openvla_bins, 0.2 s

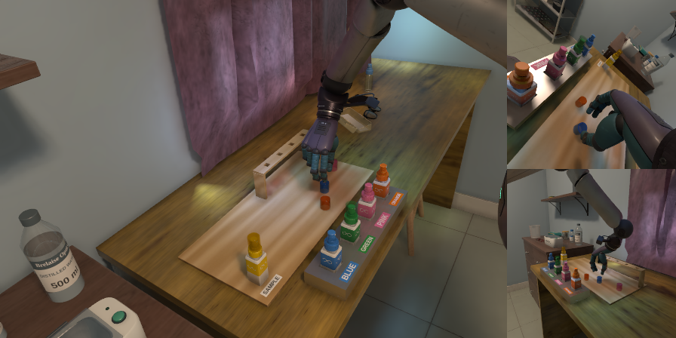R 187 8 1002, 11 84 53, -52 51 -69, 34, tips 15 22 125, 23 71 125, 6 72 125, -10 40 66, -21 40 59. Base. Camera 635, -9 -84 -54

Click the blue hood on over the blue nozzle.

128 128 129 128 127 128 91 128 128 128 128 128 128 128 128 128 128 128 128 128 128 128 128 128 128
